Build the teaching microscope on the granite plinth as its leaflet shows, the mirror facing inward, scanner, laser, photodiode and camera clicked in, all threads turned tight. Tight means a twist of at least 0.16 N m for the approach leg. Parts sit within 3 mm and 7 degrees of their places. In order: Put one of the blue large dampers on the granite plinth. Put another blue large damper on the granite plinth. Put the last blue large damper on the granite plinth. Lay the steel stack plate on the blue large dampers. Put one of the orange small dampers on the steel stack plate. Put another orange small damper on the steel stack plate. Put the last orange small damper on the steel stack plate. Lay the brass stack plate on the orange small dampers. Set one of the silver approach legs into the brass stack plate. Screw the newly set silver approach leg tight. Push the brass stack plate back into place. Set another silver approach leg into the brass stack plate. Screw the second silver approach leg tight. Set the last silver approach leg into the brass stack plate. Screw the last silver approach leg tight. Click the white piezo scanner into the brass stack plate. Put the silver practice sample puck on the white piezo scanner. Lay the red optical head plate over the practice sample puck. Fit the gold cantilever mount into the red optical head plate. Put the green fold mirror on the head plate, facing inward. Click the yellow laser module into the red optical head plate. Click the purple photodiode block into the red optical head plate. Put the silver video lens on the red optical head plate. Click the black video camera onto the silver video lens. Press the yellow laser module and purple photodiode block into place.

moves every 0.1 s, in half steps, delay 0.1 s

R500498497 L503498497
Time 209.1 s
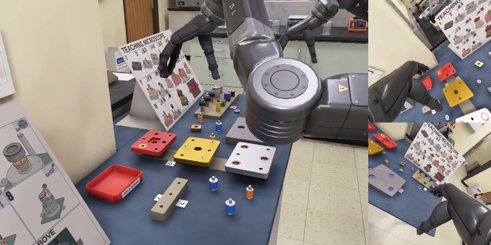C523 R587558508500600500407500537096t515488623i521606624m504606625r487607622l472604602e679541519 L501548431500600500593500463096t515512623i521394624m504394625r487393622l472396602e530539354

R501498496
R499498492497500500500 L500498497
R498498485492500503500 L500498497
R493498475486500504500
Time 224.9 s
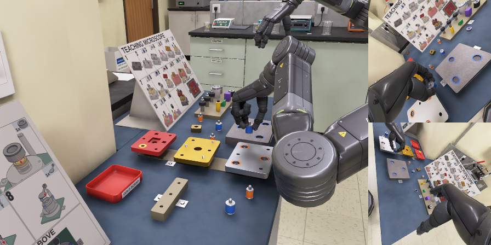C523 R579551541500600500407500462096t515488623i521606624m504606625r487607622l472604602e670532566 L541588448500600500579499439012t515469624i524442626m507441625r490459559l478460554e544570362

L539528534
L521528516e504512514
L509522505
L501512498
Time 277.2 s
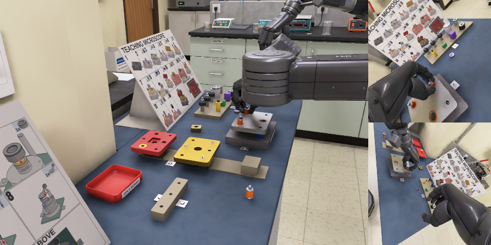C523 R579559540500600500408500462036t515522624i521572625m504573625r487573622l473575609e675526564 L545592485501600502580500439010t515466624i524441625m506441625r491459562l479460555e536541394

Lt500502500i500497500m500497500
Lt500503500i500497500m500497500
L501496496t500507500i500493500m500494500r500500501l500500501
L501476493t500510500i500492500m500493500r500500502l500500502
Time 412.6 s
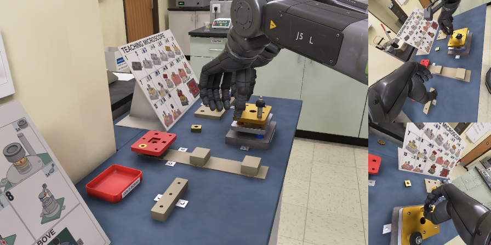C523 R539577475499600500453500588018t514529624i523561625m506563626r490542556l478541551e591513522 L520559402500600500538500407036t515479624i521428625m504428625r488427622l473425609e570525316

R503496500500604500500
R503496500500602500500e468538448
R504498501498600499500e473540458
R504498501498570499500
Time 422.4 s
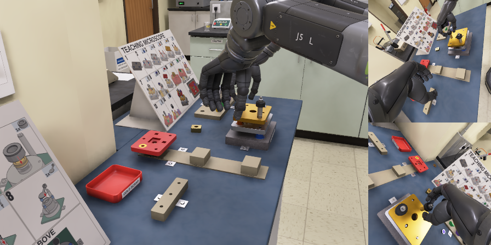C523 R540577475500600501400501494030t515524625i523569626m506569626r490540565l478540558e605514541 L520559402500600500538500407036t515479624i521428625m504428625r488427622l473425609e570525316

R502498501497418500500r500500501
R502500501497422500500
R500498503497424500500
R502498504500422500500e488570505
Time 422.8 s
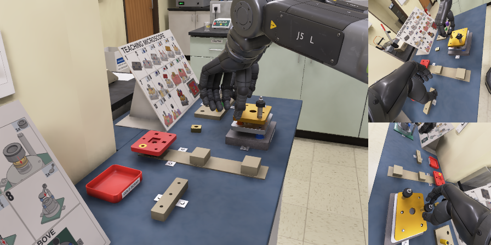C523 R540577475500600500422500438030t515524625i523569626m506569626r490540566l479540559e611521548 L520559402500600500538500407036t515479624i521428625m504428625r488427622l473425609e570525316

R503498503500416500500e473588492
R503500503500406500500
R503500503500402500500
R504498501500400500500
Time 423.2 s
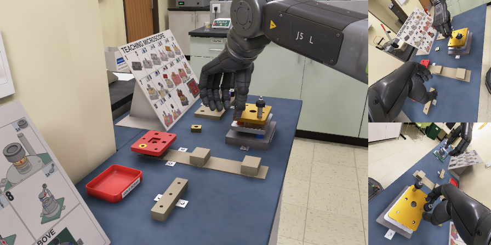C523 R540577475500600500474500403030t515524625i523569626m506569626r490540566l479540559e606536546 L520559402500600500538500407036t515479624i521428625m504428625r488427622l473425609e570525316

R504498501500422500500
R503498500500464500500
hold
R503498503500500500500
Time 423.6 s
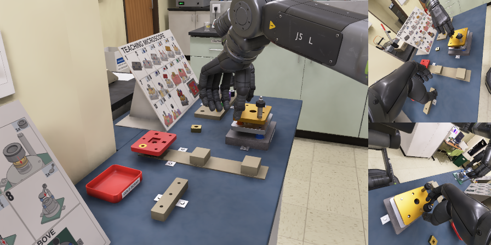C523 R540577475500600500518500402030t515524625i523569626m506569626r490540566l479540559e597540538 L520559402500600500538500407036t515479624i521428625m504428625r488427622l473425609e570525316

hold
Rt500501500i500499500m500499500
R502500501t500506500i500494500m500494500
R503500503502504501500
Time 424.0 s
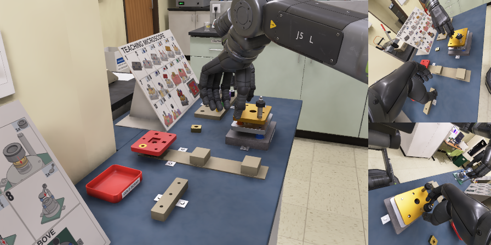C523 R540577475500600500518499402029t515525625i523569626m506569626r490540566l479540559e597540537 L520559402500600500538500407036t515479624i521428625m504428625r488427622l473425609e570525316

Rt500506500i500494500m500494500
R505498504500502500500t500500499i500494500
R503498503t500501499i500498499m500498499
Rt501507498i500497499m500496498r500500499
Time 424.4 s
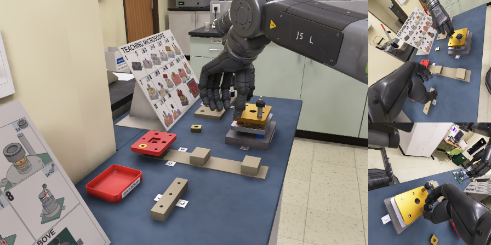C523 R540577475500600500516500401021t515528625i524563626m506565626r490540566l479540559e597540538 L520559402500600500538500407036t515479624i521428625m504428625r488427622l473425609e570525316

Rt501513497i499495498m500494497r500500497l500500498
Rt501514496m500493497
R502498501500526500500t501511498m499494498r500500497l501500497e518490519
R503498500500568500500t501510498r500500497
R503498500502594501500l501501498
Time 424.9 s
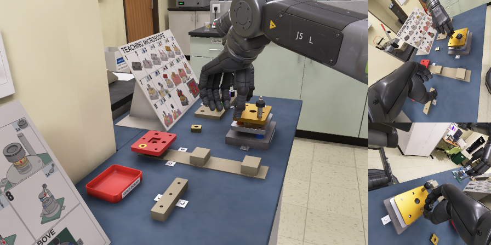C523 R540577475501600500509500400019t515530624i524563625m507564625r490540563l479540557e599539539 L520559402500600500538500407036t515479624i521428625m504428625r488427622l473425609e570524316

R503498500499598502500r500500497l500500498
R500498500499594502500t501512497i499494498m500492497l500500498e539458531
R500498500499588502500t501514496i499493498m500491497r500501497l500500498
R500498500500586500500r500501497l500501498
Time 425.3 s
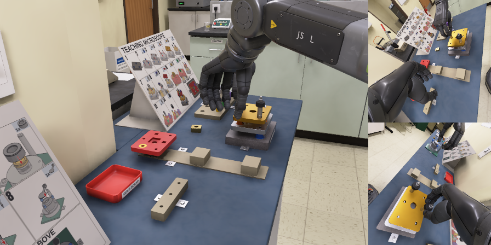C523 R540577475500600500444500417019t515530624i524563625m506564626r490540560l479540554e608533549 L520559402500600500538500407036t515479624i521428625m504428625r488427622l473425609e570525316

R500498500500584500500m500492497l500501498e500468494
R500498500499586502500r500501498l500501498
R502498501499592502500
R500498500500598500500
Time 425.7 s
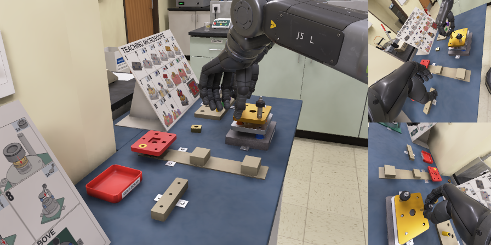C523 R540577475500600500406500466018t515530624i524562625m506564626r490541557l478541552e609526548 L520559402500600500538500407036t515479624i521428625m504428625r488427622l473425609e570525316

R499498502500602500500t502514496r500501499
R499498502500604500500e441474430
R500498503500606500500
R500498503501606498500
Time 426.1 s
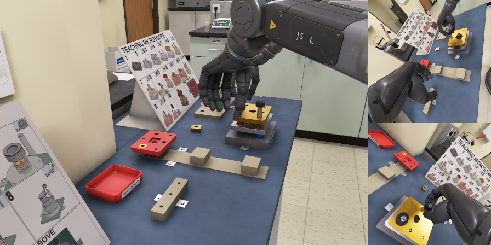C523 R539577475500600499407500537018t515529624i524562625m506564626r490542556l478541551e599521537 L520559402500600500538500407036t515479624i521428625m504428625r488427622l473425609e570525316

R502496501501582498500
R502498501501542498500t506514496
R503498503500512500500t509514496
hold
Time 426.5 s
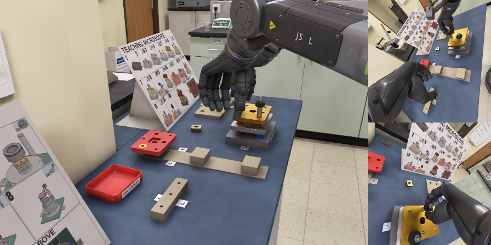C523 R539577475500600500441500581017t510530624i524560625m506564626r490542556l478541551e590521525 L520559402500600500538500407036t515479624i521428625m504428625r488427622l473425609e570525316

Rt511515496
Rt509513497i499496499
Rt504506499i499498499m500497499
R502498501500498500500t499500500i500500499m500501500
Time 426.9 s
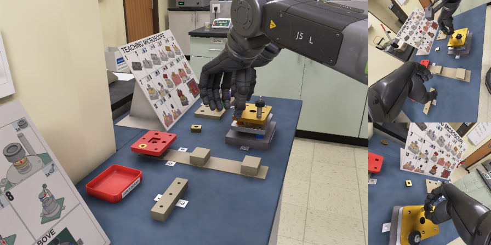C523 R539577475500600500442500581018t511530624i524561625m506564626r490542556l478541551e590521524 L520559402500600500538500407036t515479624i521428625m504428625r488427622l473425609e570525316

Rt499499500i500501500
R502498501500498500500t500498500i500502500m500502500
R503498500500472500500t501498500i500503501m500502500e512492516
R503498500500434500500t501497500i500504500m500504500
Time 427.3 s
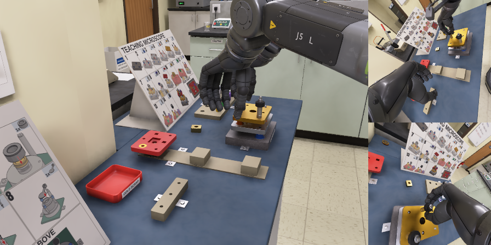C523 R539577475500600500441500581021t510527624i524562625m507565626r490542556l478541551e591521525 L520559402500600500538500407036t515479624i521428625m504428625r488427622l473425609e570525316

R506498502500410500500t503496500i500506500r500500503l500500503
R506500502498404499500t503498500r500499504l500499503e555510574
R504498501497404500500t503499500r500498507l501498506
R503496500499404502500t502501500r500499504
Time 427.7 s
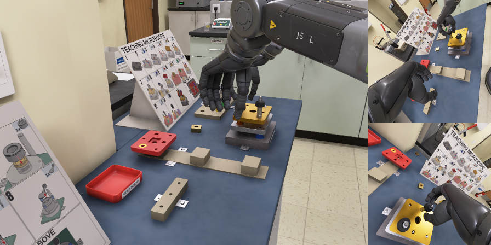C523 R539577475501600500407500536030t512524624i524568625m507569626r490542558l478541553e599521537 L520559402500600500538500407036t515479624i521428625m504428625r488427622l473425609e570524316

R503496500499406502500r499500504l500500503
R504498501499406502500t501500500r500500502l500500502e540524540
R503498503499432502500t501500500r500499503l500500502
R502496501499468502500r500500502
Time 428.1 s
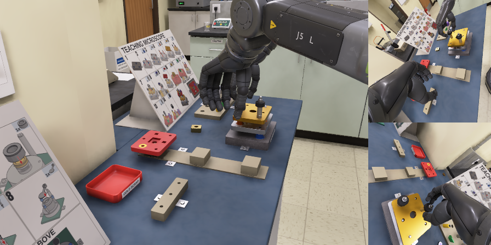C523 R540577475500600501405501467030t514524624i524569625m507569626r490541564l478540558e609526548 L520559402500600500538500407036t515479624i521428625m504428625r488427622l473425609e570525316

Rr500500502
Rr500500501
hold
hold
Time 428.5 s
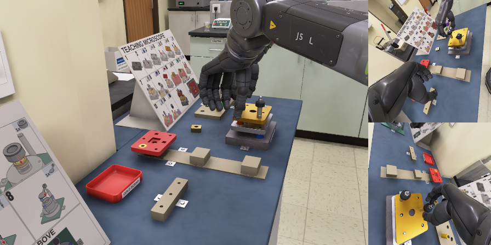C523 R539577475500600500411500454030t515524624i524569625m507569626r490540566l479539559e610527549 L520559402500600500538500407036t515479624i521428625m504428625r488427622l473425609e570525316

R503500503
R503500503
R503500503
hold
hold
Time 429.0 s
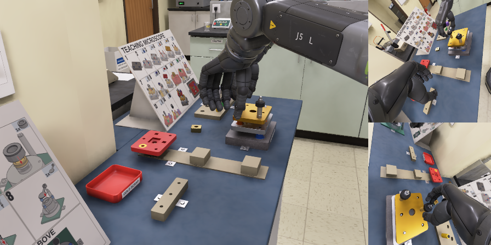C523 R539577475500600500411500455030t515524624i524569625m507569626r490540566l479539559e610527549 L520559402500600500538500407036t515479624i521428625m504428625r488427622l473425609e570525316

Rm500498499
R504498501500502500500t500505500i500496500m500494499
R504498501500504500500
Ri500496500m500495500
Ri500496500m500501500
Rt500499500i500496500m500501500
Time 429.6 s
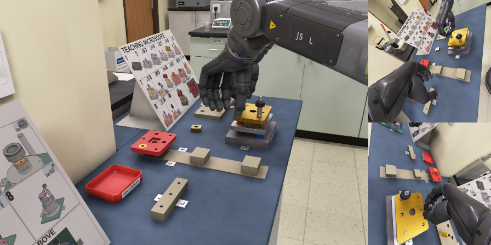C523 R540577475500600500410500456022t515528625i524564625m507565625r490540566l479539559e610527549 L520559402500600500538500407036t515479624i521428625m504428625r488427622l473425609e570525316

Ri500496500
Rt501506498i499498499m500497499
Rt502517495i498494497m499492497r500500497l500500498
Ri498494498l501500497
R502498501500502500500t502518495i499492498m499492497r500500497
R502498501499514502500t502521493i499490497m500490496r500500497l501501498
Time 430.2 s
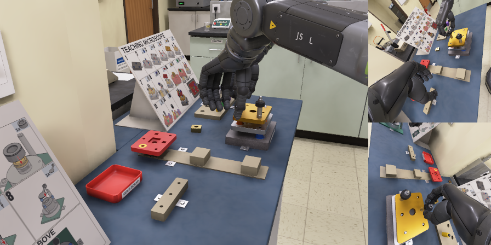C523 R540578475500600500410500456019t515530624i523563625m506564625r490540564l479539557e610527549 L520559402500600500538500407036t515479624i521428625m504428625r488427622l473425609e570525316

R502498501499528502500t502522493i499489496r500500497l500500498
R502498501500532500500m500490496l500500498
R502496501500534500500t503522493r500500497l500500498
R502496501500534500500l500501498e488484487
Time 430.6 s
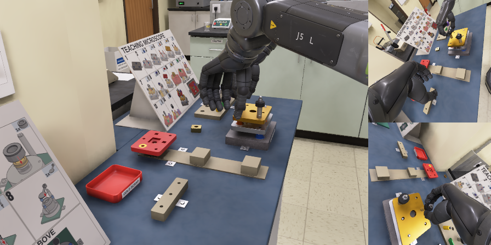C523 R540578475500600500403500474017t512530624i524561624m506564625r490540561l479540555e609526548 L520559402500600500538500407036t515479624i521428625m504428625r488427622l473425609e570525316

R502498501500534500500t507526491i497489497m499488495r500501497l500501498
R502498501500534500500t509529489i497488496m499486494l500501498
R502498501500536500500t511532487i497487495m499484493r500501498l500501498
R500498503500534500500
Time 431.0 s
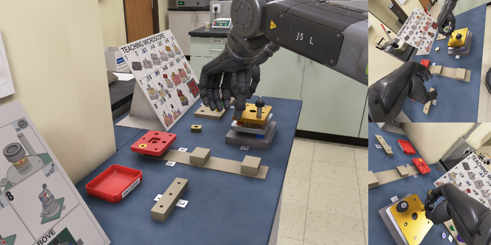C523 R540577475500600500400500499016t509531623i524560625m506564625r490541558l478541552e606524545 L520559402500600500538500407036t515479624i521428625m504428625r488427622l473425609e570525316

R500498503500532500500t513531487r499501499
R502498501500522500500t514532487r499501499
hold
Rt516532486r500501499
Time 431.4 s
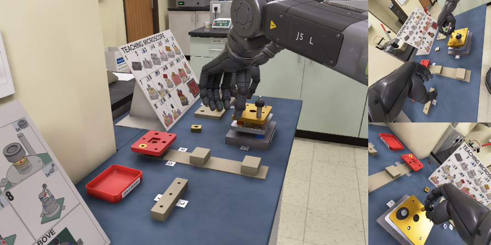C523 R540577475500600499401500517016t508531623i524559624m506564625r490542557l478542551e603523541 L520559402500600500538500407036t515479624i521428625m504428625r488427622l473425609e570525316

hold
Rt513525491i498491497m499487495
R502498501500498500500t504509498i499497499m500495498
Rt500499500i500501500m500501500r500499500
R500498503500498500500t500499500i500501500m500501500
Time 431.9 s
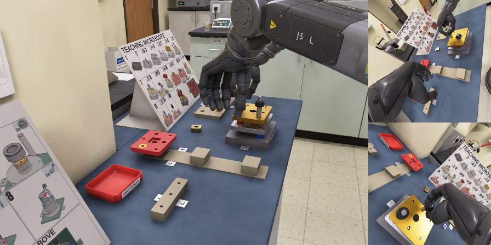C523 R540577475500600500401500516016t508531623i524559624m506564625r490543556l478542551e603523541 L520559402500600500538500407036t515479624i521428625m504428625r488427622l473425609e570525316

R502498504500494500500t501498500i500502500m500502500
R503498503500466500500t501499500i500502500m500502500e518500516
R504498501500434500500t502495500i500506500m500505500r500500502l500499501
R505498504500418500500t505495500i500507500m500503500r500499504
